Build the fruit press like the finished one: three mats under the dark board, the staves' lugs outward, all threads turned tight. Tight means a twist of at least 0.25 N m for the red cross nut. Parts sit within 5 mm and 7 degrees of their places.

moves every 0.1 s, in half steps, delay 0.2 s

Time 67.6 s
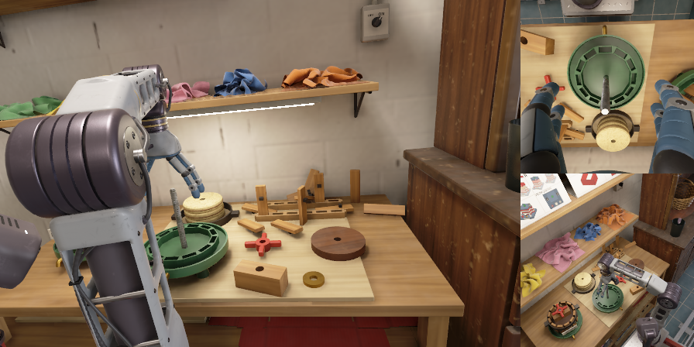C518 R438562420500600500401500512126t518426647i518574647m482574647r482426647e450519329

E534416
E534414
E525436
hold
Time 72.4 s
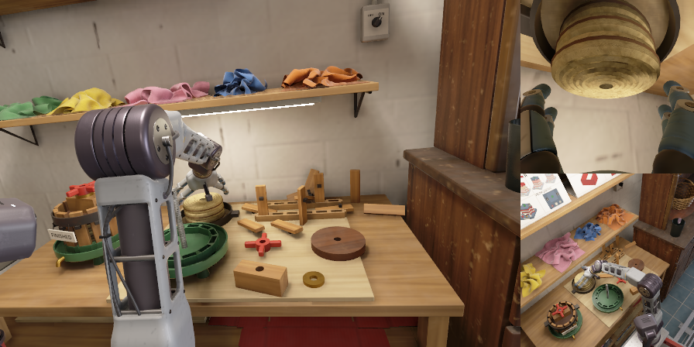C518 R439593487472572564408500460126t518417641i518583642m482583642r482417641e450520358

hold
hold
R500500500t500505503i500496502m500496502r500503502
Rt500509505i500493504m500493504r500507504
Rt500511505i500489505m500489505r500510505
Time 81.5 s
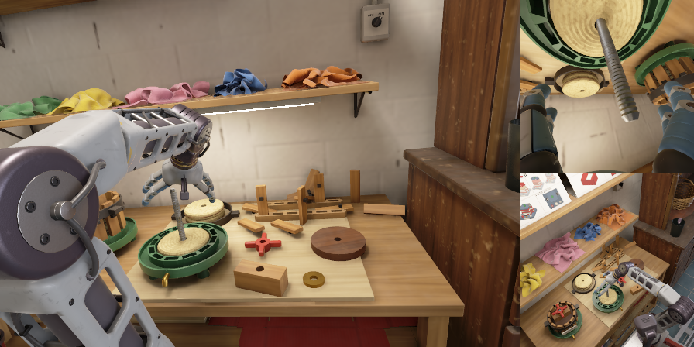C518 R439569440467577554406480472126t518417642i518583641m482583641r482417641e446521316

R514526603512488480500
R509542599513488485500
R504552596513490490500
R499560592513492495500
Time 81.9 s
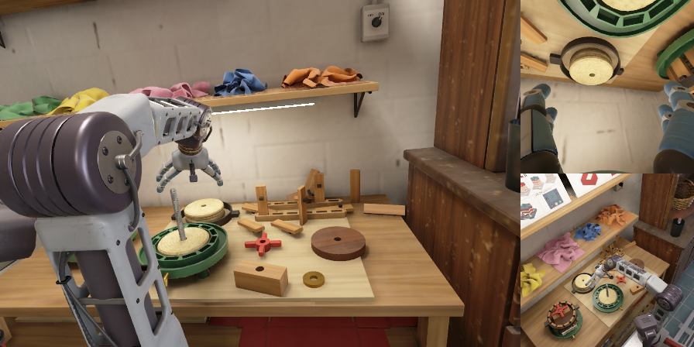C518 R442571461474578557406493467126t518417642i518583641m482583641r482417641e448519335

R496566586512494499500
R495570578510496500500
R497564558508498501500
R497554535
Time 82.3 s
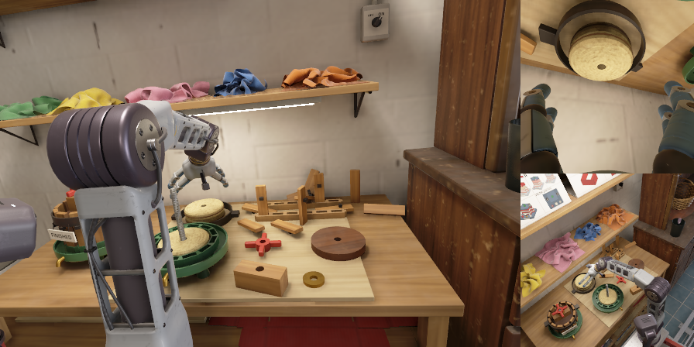C518 R441583480473574562408499461126t518417642i518583641m482583641r482417641e450519352

R499530516
R499512506
hold
hold
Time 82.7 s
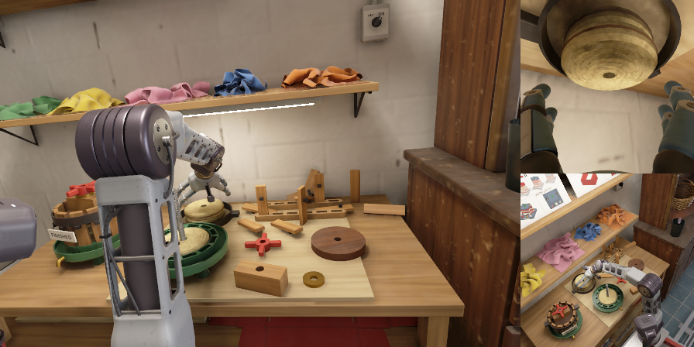C518 R441592487472572563408500460126t518417642i518583641m482583641r482417641e450520358

R493518501
R488536501501498502500
R491548502
R498540501
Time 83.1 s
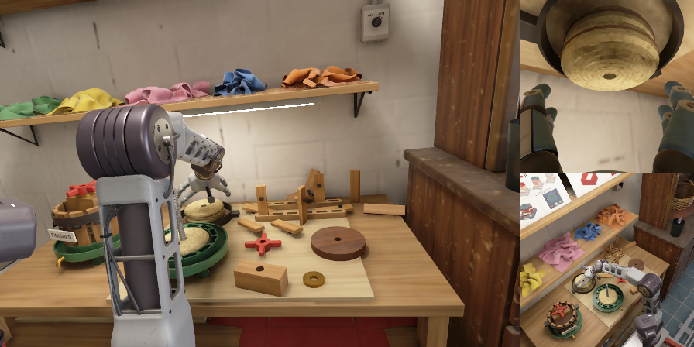C518 R440594487472572564408500460126t518417642i518583641m482583641r482417641e450520359

R500526500
hold
hold
hold
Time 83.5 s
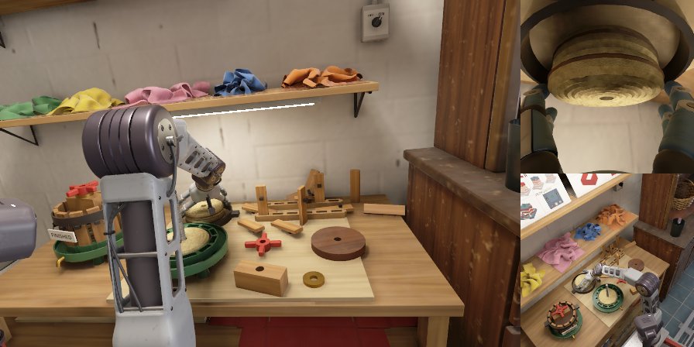C518 R439601487471571564409500460126t518417642i518583641m482583641r482417641e451521361

Rt500505502i500497502m500497502r500502502
Rt500508504i500493504m500493504r500506504
Rt500511505i500490505m500490505r500509505
Rt500509503i500489504m500489504r500511504
Rt500505501i500490502m500489502r500512502
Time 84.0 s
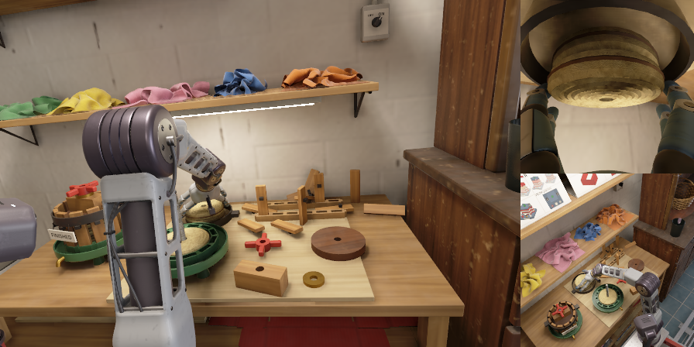C518 R439601487471572564409500460126t518424645i518578644m482577645r482422644e451521361

Rt500493497i500503499m500490501r500510501
Rm500495500
Rm500496500r500505500
Ri500503499m500496500r500505500
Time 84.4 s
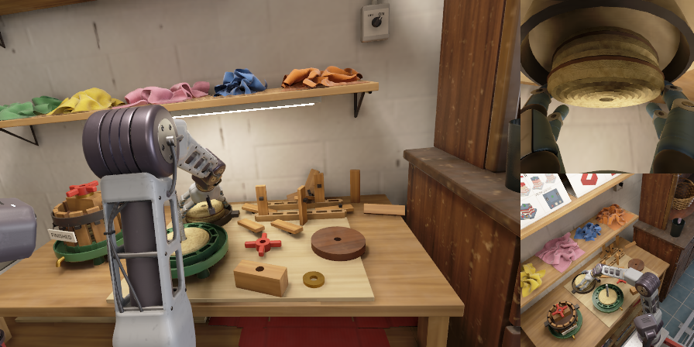C518 R439601487471572564409499460126t518421644i518577644m482565647r482435647e451521361

Rt500524508i500477507m500476503r500525503
Rt500510504i500499501m500500499r500501500
Rt500508502i500500501m500501499r500500499
Rt500521505i500472507m500474499r500524499
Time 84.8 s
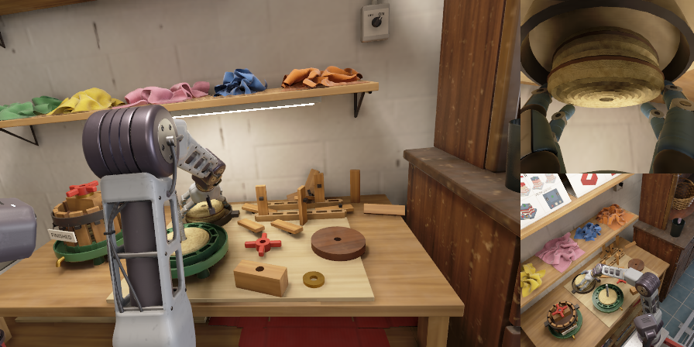C518 R439601487471572564409500460126t518427646i518575645m482556648r482445648e451521361

Rt500538505i500440505m500448493r500552492
Rt500550502i500422497m500433482r500563482
Ri500428498m500433482r500564482
Ri500431498r500565481
hold
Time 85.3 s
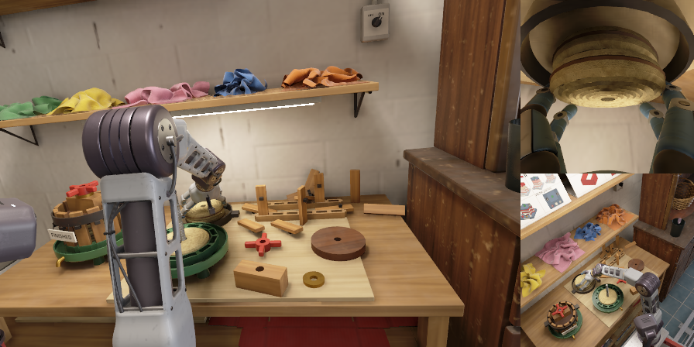C518 R439601487471572564409499460126t519430646i518572646m482557648r482446648e451521361

R500490500
R499468498
R499438486499502498500
R500414464493504498500
R501404443490506500500
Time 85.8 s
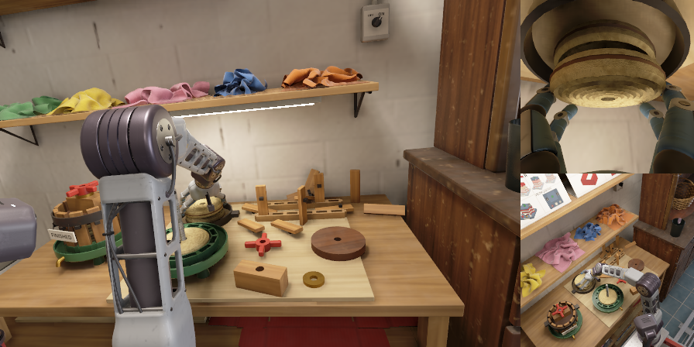C518 R439595486472572563408500460126t519429646i518572646m482557648r482446648e450520358

R502406428488506501500
R498412420487504503500
R496414414485500504500
R495418412488496507500
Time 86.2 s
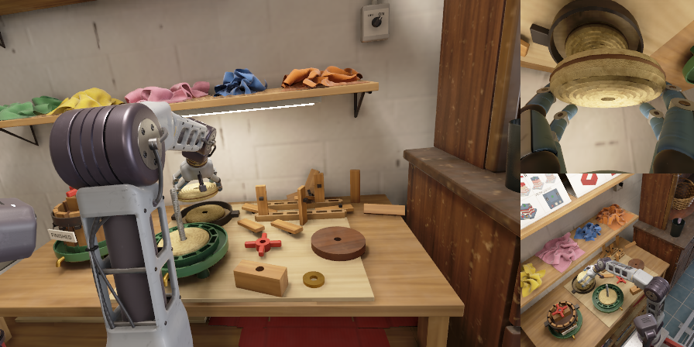C518 R439576472474577559407496464126t519430646i518572646m482557648r482446648e449519343

R493420409490492510500
R492428405495488509500
R492434399501486507500
R493446394508482501500
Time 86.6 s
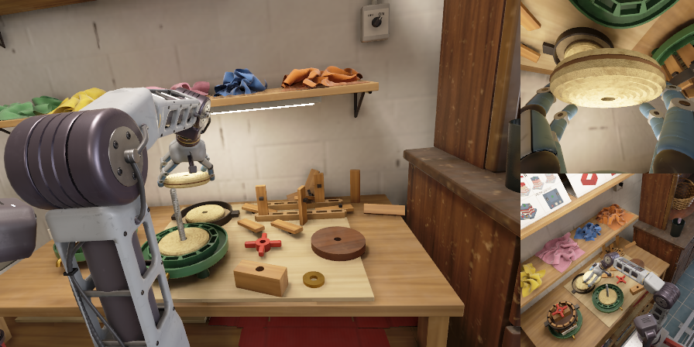C518 R438561454467579552409489460126t519430646i518572646m482557648r482446648e448519328

R497460388518480496500
R498480397519482492500
R502500418517486492500t499548502i501431498m501433482
R501512449511490494500
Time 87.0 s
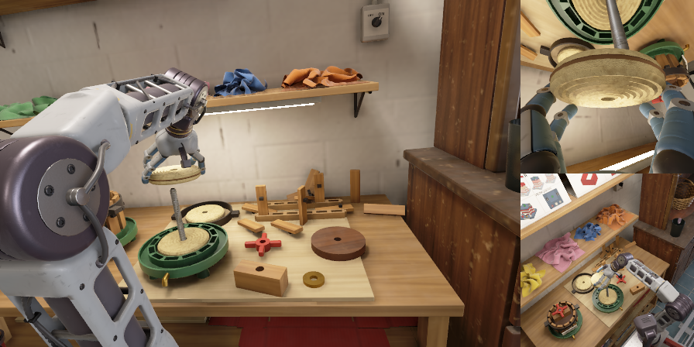C518 R437552432462574556414495449126t519430646i518572646m482557648r482446648e442524307

R500510477
R501504494502498499500
hold
Rt499547502i501432498m501433482
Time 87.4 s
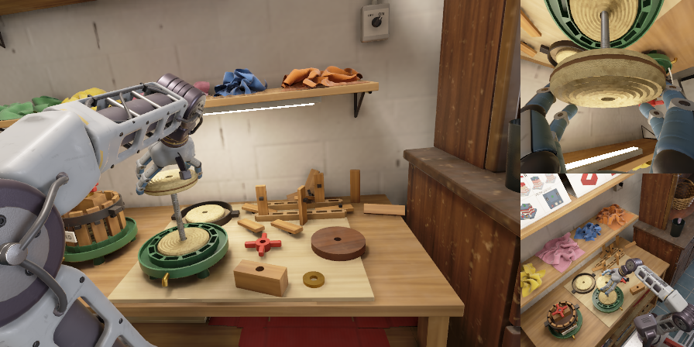C518 R437554425461572558417500445126t519429646i518572646m482557648r482446648e439527300

R501504502i501432499m501433483r501564482
R502512503
R502518503t499546503i501433499m501434483r501563482
R501518502
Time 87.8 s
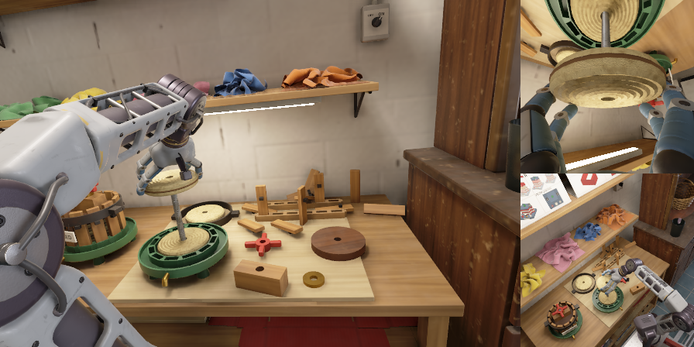C518 R437555426461572558417500444126t519430646i518572646m482556648r482446648e439527300

R502516499i501432499m501434482r501563482
R502516499t498546503i501432499m501434482r501563482
R500514500i501432499m501434482r501563482
R500506500i501432499m501434482r501563482
